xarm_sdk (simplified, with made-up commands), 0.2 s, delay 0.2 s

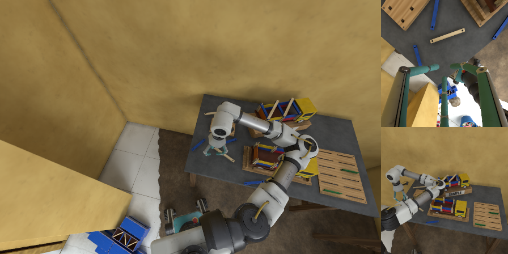R 388 -226 969, 0 0 -100, -98 21 0, 34, tips 0 -23 199, 20 12 199, -20 11 200. Base. Camera 105 -25 1811, 48 -13 -87, -26 -97 0
arm.set_servo_cartesian([387.7, -226.3, 969.3, -179.8, 0.1, -102.1])
arm.set_gripper_position(163)
arm.move_thumb(0.0, -22.9, 199.2)
arm.move_index(20.4, 11.5, 199.1)
arm.move_middle(-20.1, 11.4, 199.5)
base.move(0.0, 0.0, 0.0)

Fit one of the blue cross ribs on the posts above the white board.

arm.set_servo_cartesian([435.0, -312.8, 912.5, -179.7, 0.2, -93.4])
arm.set_gripper_position(165)
arm.move_thumb(0.0, -23.0, 199.2)
arm.move_index(20.6, 11.6, 199.0)
arm.move_middle(-20.3, 11.5, 199.5)
base.move(0.0, 0.2, 0.0)
